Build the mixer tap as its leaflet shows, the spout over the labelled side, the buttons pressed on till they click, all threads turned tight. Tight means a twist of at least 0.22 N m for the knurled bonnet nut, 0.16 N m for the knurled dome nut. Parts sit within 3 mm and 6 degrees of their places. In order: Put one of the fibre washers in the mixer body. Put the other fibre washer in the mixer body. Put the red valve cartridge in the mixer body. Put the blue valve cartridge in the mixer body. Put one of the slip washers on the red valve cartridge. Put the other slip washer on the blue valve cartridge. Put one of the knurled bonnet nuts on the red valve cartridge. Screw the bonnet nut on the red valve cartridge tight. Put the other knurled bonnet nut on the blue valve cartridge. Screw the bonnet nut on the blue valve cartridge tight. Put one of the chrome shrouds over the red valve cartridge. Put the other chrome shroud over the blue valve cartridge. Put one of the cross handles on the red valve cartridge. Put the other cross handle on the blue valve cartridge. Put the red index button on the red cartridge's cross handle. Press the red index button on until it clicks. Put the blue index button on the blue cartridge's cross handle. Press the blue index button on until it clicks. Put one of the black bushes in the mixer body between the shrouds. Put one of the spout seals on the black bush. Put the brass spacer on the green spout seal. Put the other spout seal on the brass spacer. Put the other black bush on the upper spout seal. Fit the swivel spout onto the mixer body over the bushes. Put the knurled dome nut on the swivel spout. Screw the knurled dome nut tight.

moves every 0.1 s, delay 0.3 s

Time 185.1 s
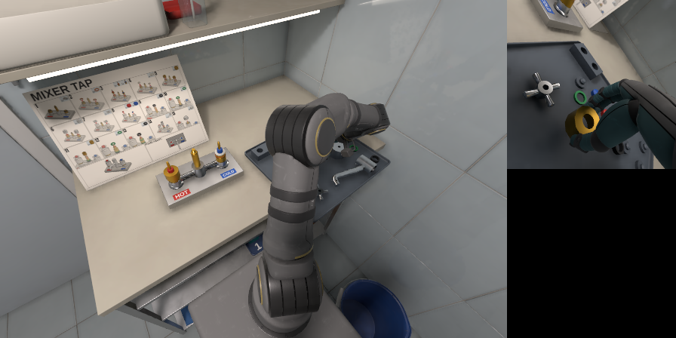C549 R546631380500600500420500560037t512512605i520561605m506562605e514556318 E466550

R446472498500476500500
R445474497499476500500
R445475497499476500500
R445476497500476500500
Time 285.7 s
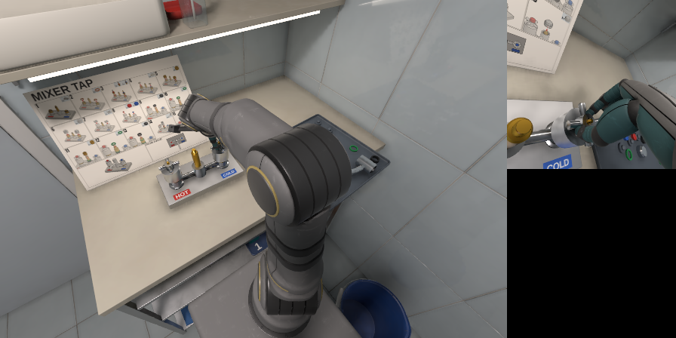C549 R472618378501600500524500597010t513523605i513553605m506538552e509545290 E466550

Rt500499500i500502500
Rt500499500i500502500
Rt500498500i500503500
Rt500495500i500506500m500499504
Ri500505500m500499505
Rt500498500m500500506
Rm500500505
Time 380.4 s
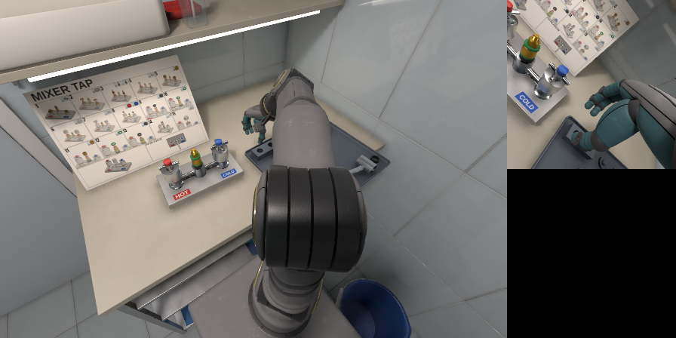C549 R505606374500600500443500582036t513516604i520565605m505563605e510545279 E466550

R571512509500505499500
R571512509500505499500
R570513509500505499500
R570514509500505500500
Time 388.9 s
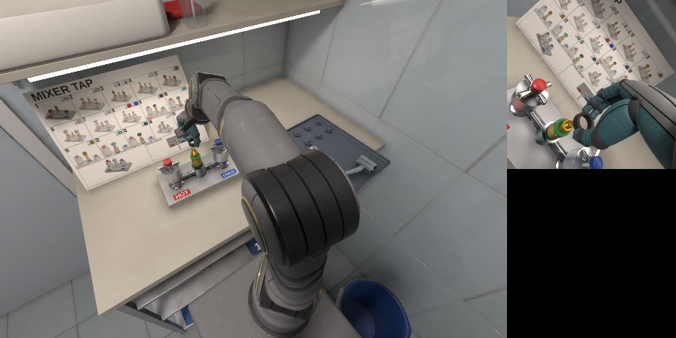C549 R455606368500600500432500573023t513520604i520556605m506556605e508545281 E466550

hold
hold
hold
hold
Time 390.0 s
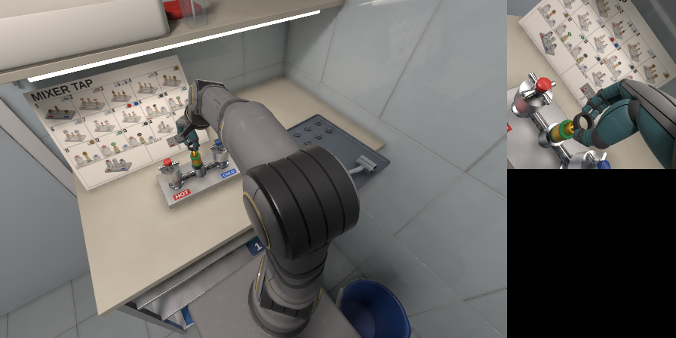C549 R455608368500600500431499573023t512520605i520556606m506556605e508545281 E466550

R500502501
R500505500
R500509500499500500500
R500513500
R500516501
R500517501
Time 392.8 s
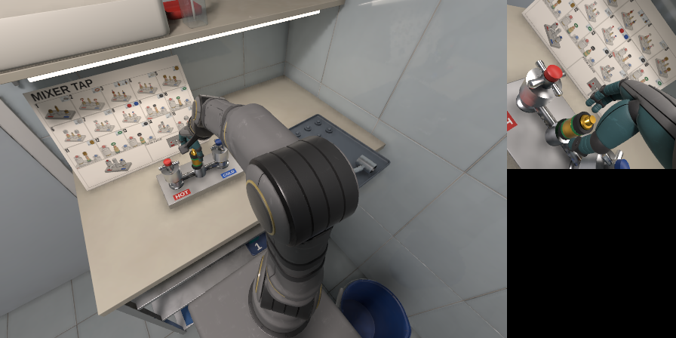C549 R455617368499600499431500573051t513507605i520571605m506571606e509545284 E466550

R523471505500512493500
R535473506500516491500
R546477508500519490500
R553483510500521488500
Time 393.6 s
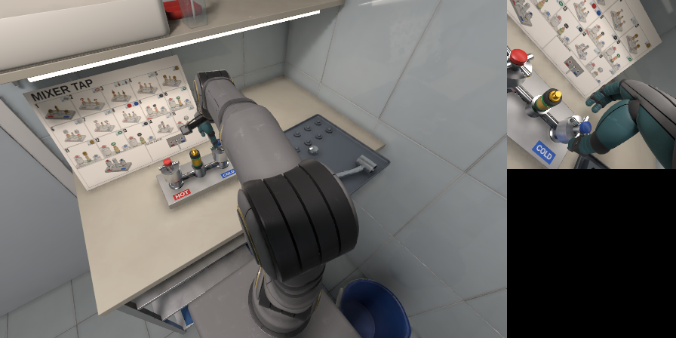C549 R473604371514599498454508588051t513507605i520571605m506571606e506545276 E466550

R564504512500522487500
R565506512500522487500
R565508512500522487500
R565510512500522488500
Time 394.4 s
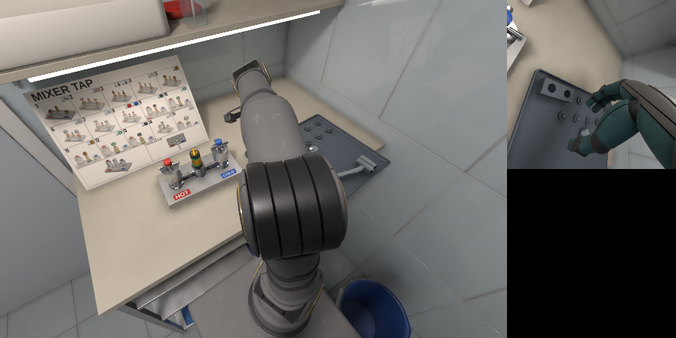C549 R516606377536592484506515599051t513507605i520571605m506571606e508545283 E466550

R564516513500522487500
R564518513500522487500
R563519513500521487500e534516538
R563521513500521487500e533520540
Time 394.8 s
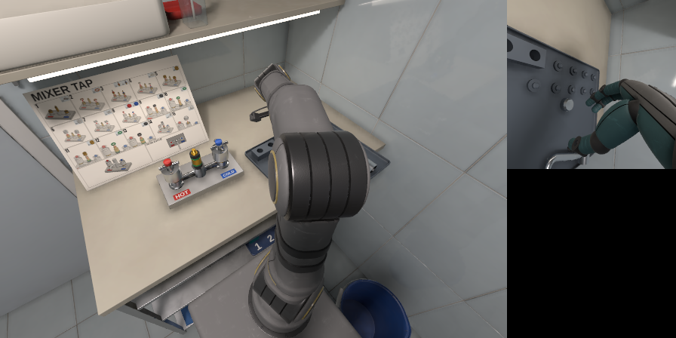C549 R537610381543586474533512594051t513507605i520571605m506571606e517546294 E466550

R561522513500521487500e531524540
R560524512500522487500
R554524511500520488500
R547524510500519489500
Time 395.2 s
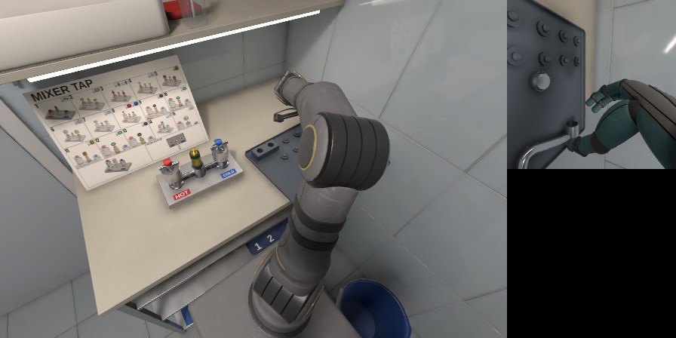C549 R559616384547580462556506583051t513507605i520571605m506571606e528552306 E466550

R537522508500516490500
R526520506500513492500
R516517503500509494500
R508515501
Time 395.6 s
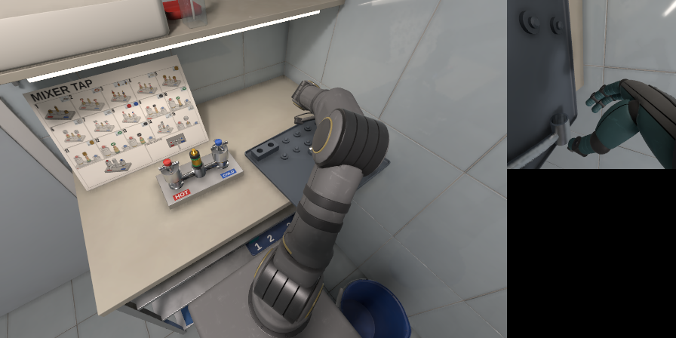C549 R576623387547574451574498567051t513507605i520571605m506571606e535562319 E466550

R503512501500502498500
hold
hold
hold
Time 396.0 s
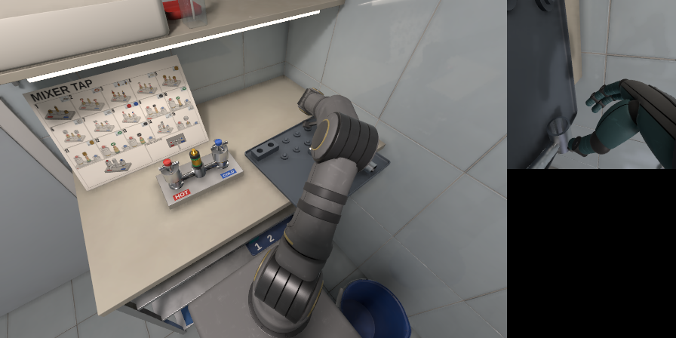C549 R582629388546571446580493559051t513507605i520571605m506571606e536567324 E466550

hold
hold
hold
R499500499
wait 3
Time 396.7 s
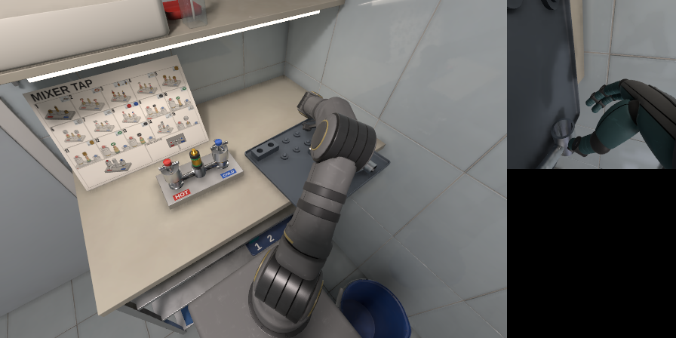C549 R582630388546570446580493559051t513507605i520571605m506571606e536567324 E466550

R500501499
R502504497
R505508494
R507511491
R509514489501500500500
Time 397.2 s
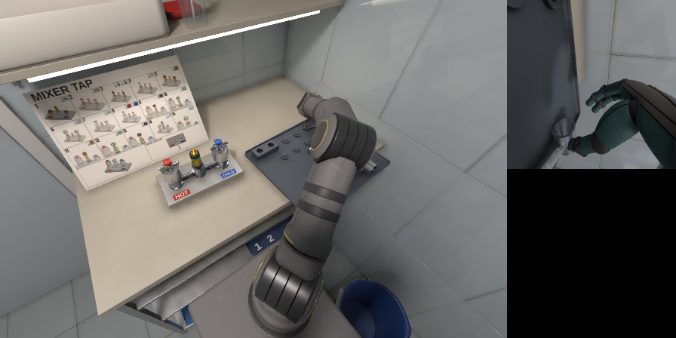C549 R582631388546570446580493559051t513507605i520571605m506571606e536567324 E466550

R510516488e508500495
R510516488
R510514489
R507511491
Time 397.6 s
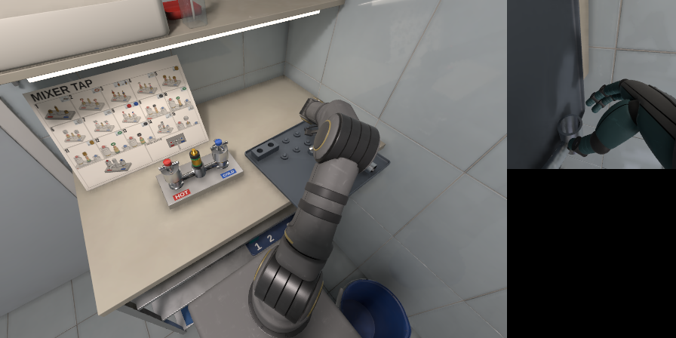C549 R585635384546571446580492559051t513507605i520571605m506571606e537567323 E466550

R506508494
R503505496
hold
hold
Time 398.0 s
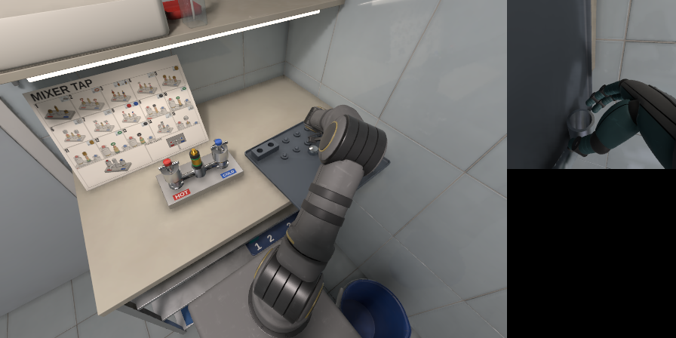C549 R588639381546571447580492559051t513507605i520571605m506571606e539567322 E466550

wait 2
Rt500506500i500495500m500495500
hold
Rm500495500
Rt500505500i500495500m500494500
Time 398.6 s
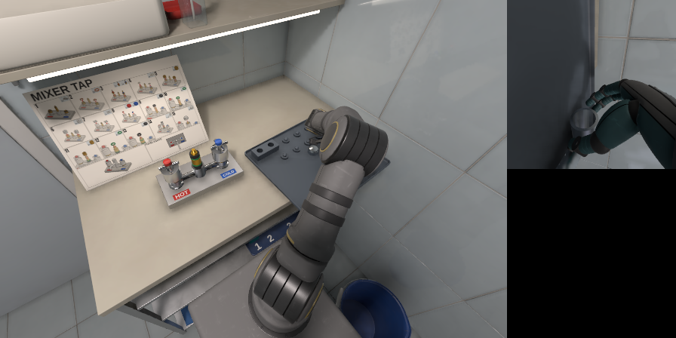C549 R588640381546571446580492559051t513507605i520571605m506571606e539567321 E466550

Rt500504500i500495500m500494500
Rt500504500i500495500m500494500
Rt500499500i500494500m500494500
Ri500494500m500499500
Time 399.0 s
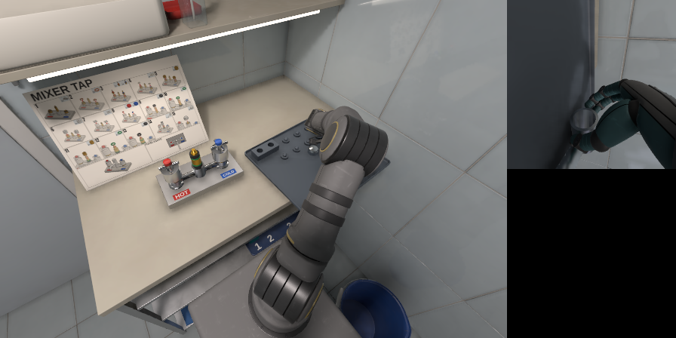C549 R588640381546571446580492559038t513514605i520565606m506564606e539567321 E466550

Rt500501500i499499500m500498499
Rt501515498i499496499m500494498
Rt502527493i498491497m499489496
Rt503535488i498485495m499485494
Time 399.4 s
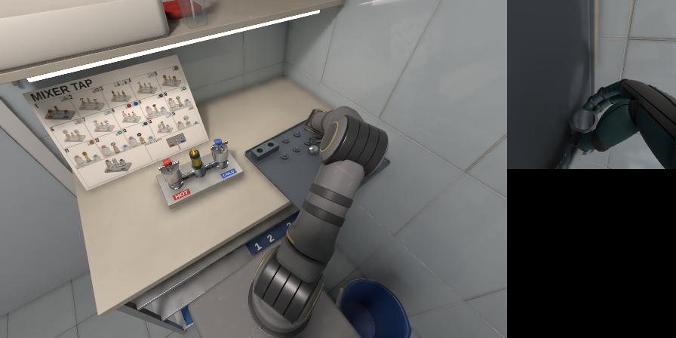C549 R588640381546571447580492559035t513512605i521560606m506560606e539567321 E466550

R499497500500500501500t503533489m499484494
R498492500499498502500i498483495m499482493
R494486500499496505500
R489480499499493507500t503532488
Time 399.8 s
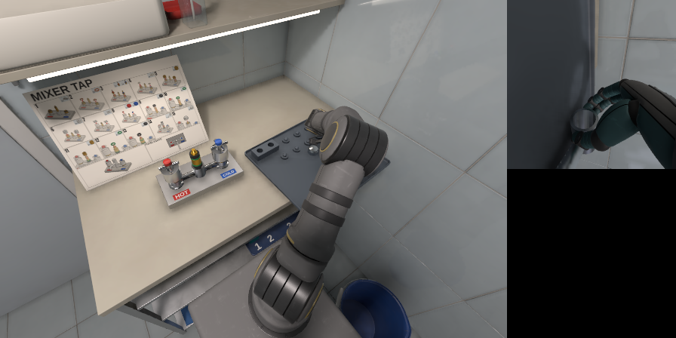C549 R588640381546571446580492559031t513517604i520560605m505560605e539567321 E466550

R481476498499491511500
R472471497499488514500m500485494
R464470496498486516500
R458470495498485517500
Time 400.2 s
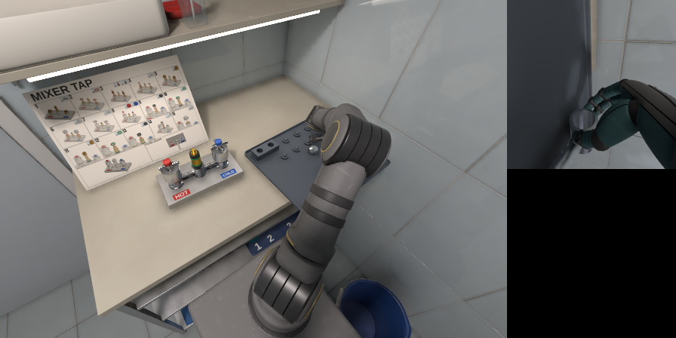C549 R586636380545573448578497563030t514516605i519559605m504558605e538562317 E466550

R455471495498484518500
R453472495498484519500
R452474495498484519500t499532488i499483495e486485473
R450476495497484519500
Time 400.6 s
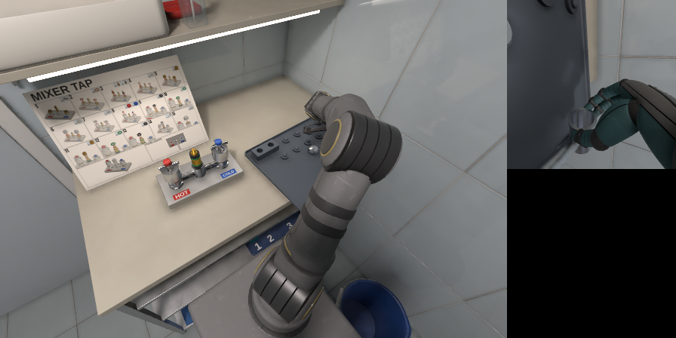C549 R574626379539580454566511574030t515517605i519560605m504558605e533554307 E466550

R450477495497484519500
R449477495497484520500
R449478496498484520500
R449479496498484520500
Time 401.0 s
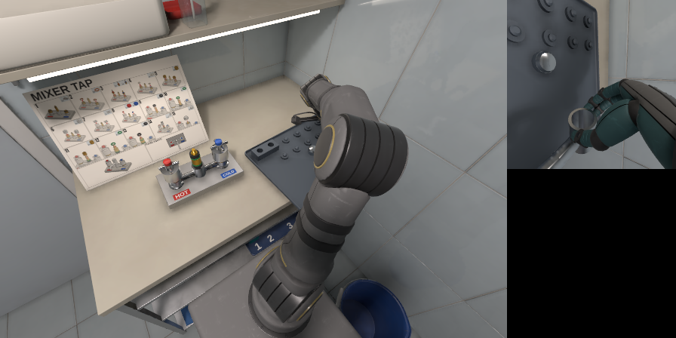C549 R558618378530586458548525584030t514517605i519560605m504558605e528549298 E466550

R449480496498484519500
R449481495497484519500
R448481495497484519500
R448482495497484520500
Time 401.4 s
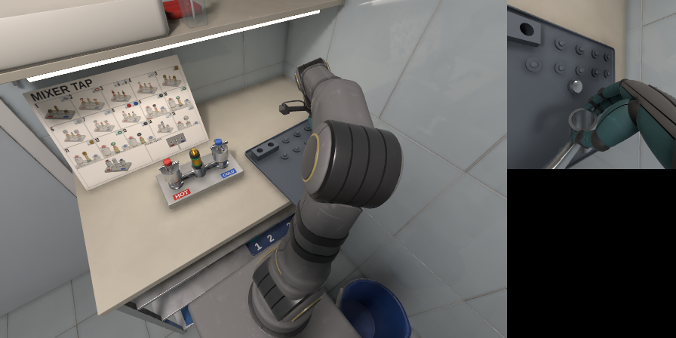C549 R541612376518590461525534591030t513517604i520559605m504559605e522546293 E466550

R448483496497484520500
R448483496497484520500
R449484496498484519500
R448485495498484519500e507501504
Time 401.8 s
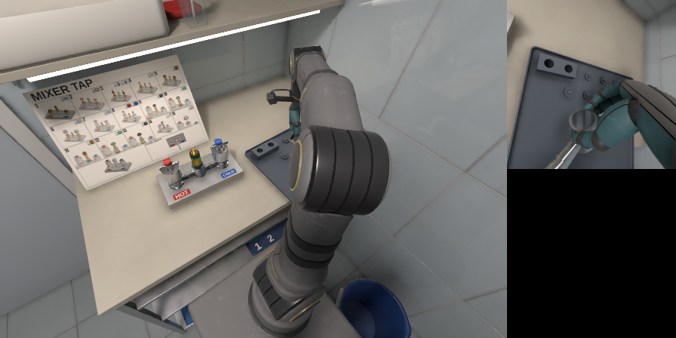C549 R524606375506592461500539592030t511517604i520559605m504559605e519546291 E466550

R449485495498484519500e511502506
R449486496497484520500e515503510
R450487496497484520500e516505513
R450488496497484519500e517506516
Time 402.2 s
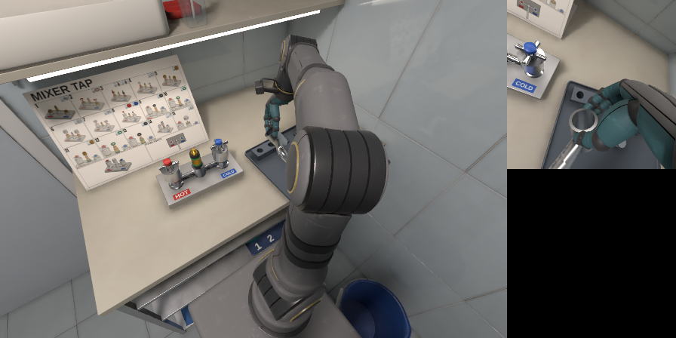C549 R506601373494591459475538589030t510517604i520559605m504559605e520546292 E466550

R450489496497484519500e518508518
R451490496498484519500e519509521
R451492496498484519500
R452493496498484519500t507532489m500483494
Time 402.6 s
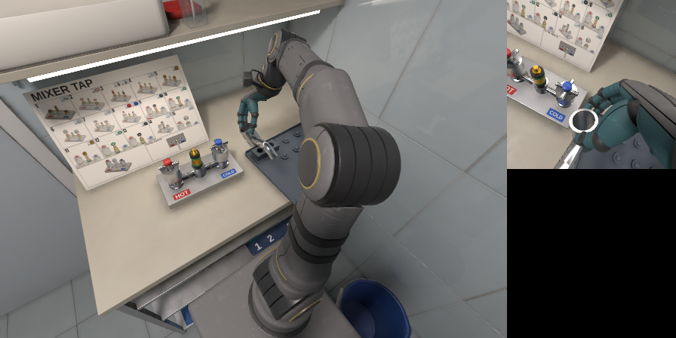C549 R489597372482587455451532581030t508517604i520559605m504559605e525548296 E466550

R453495496498484519500
R455497497498484518500
R460500497498485517500
R465503498498486516500t509532488
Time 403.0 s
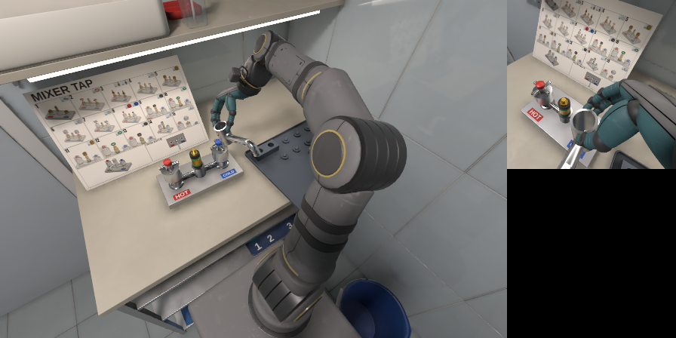C549 R473594370473582449431521569029t508517604i520559605m505560606e531552304 E466550

R473506498498488514500
R480509499498491512500
R488511499499493508500
R494512500499496505500
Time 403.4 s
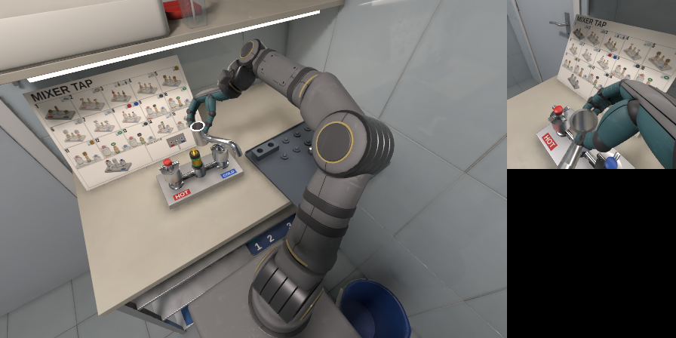C549 R460594369467575442417507556030t509517604i520559605m505559606e533558314 E466550

R498511500
hold
hold
hold
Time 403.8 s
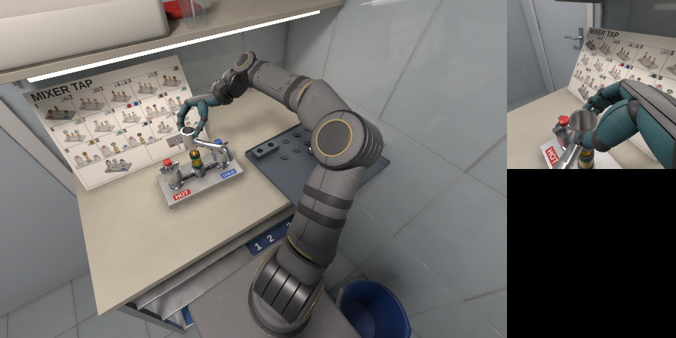C549 R455598368465571438413500549030t510517604i520559605m505559606e535562319 E466550

Rt508533488
hold
R500499500500499499500
R500499501500497496500
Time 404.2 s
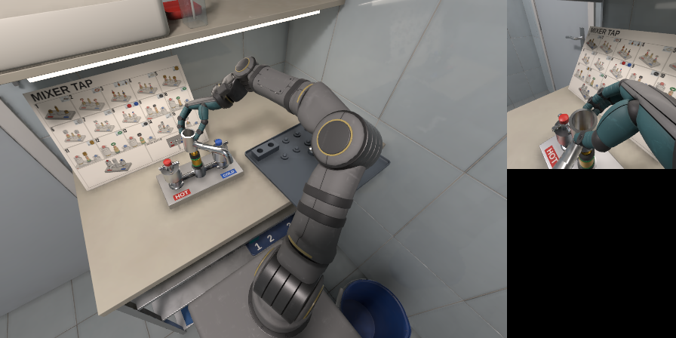C549 R455599368465570438413499549030t510517604i520559605m505559606e535562319 E466550

R499500501500495494500
R499502501499494493500
R499505501499495494500
R500510500
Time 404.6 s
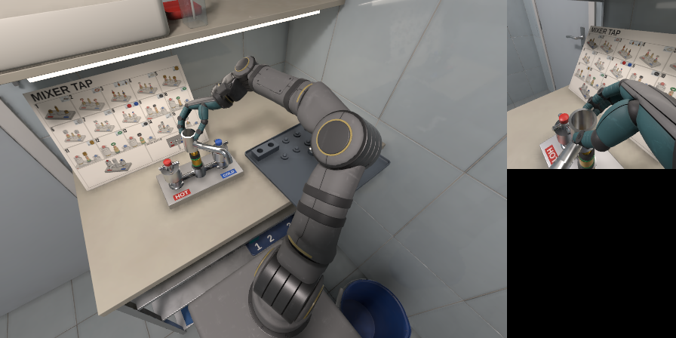C549 R456599368467571438412501547030t512516604i520559605m505559605e534562320 E466550

R500514500500498498500
R500518500
R500519501
R500520501
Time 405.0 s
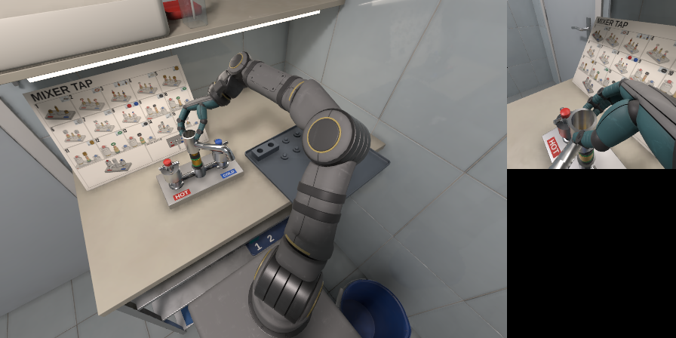C549 R456601369475572436410507543030t512516605i520559605m505559605e532564322 E466550

R500521500
R499525500
R499526500
R499522500
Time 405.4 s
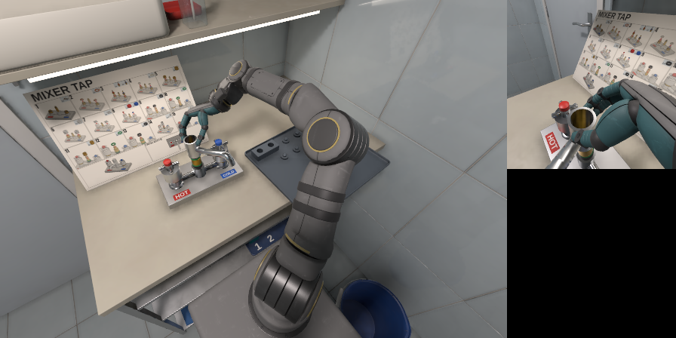C549 R456607369475573436409506542030t515516605i520559605m505559605e532565324 E466550

R500519500
R500515499
R499513499t503533488m501485494
R499509498
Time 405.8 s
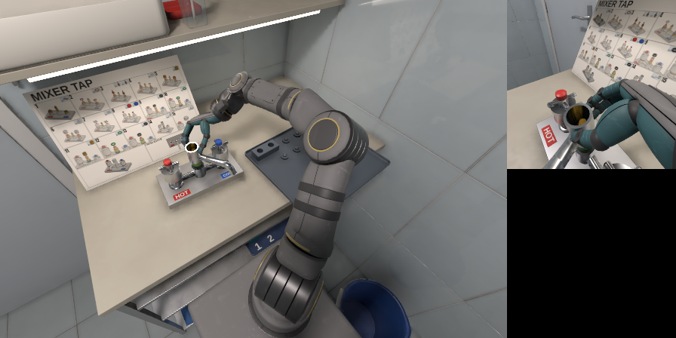C550 R459617367476573436409507541030t514516605i520559605m504558606e537570324 E466550

hold
R499502498
R499500497t500533488
R499499497
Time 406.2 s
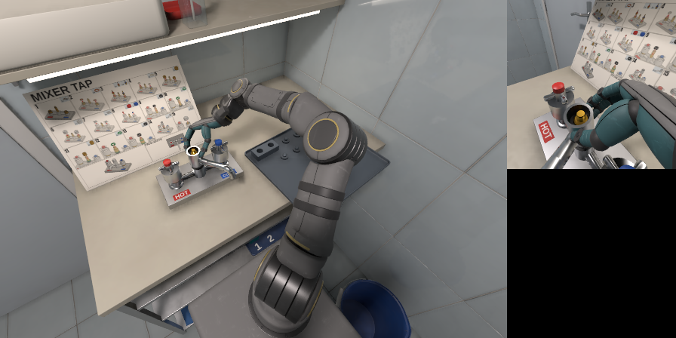C549 R456618369475573436410507542030t516516605i521559605m506559606e533568326 E466550

hold
R499500498
hold
hold
R499500499498500499500
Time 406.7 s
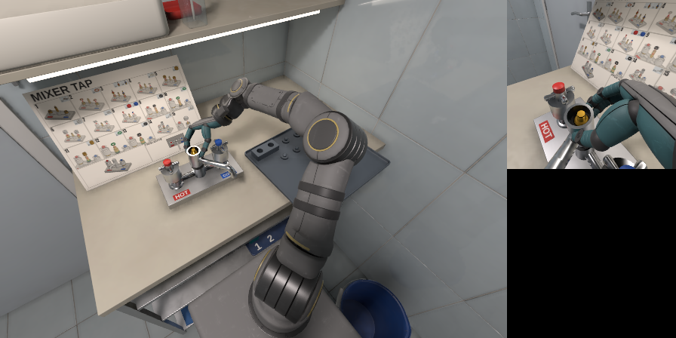C549 R456617369476573436410507542030t513517605i521559605m506559606e533568325 E466550

R499499500497500498500
R499498502495500497500
R499497502495499497500
hold
R500497502498500498500
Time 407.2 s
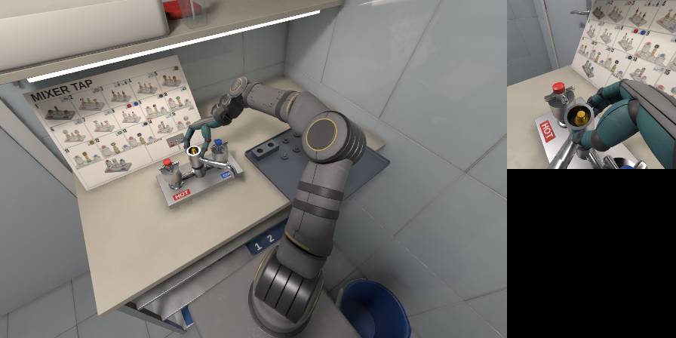C549 R456617369477571434410510542030t512517604i520559605m506559606e532568326 E466550

R500498501
hold
Rt507532488
hold
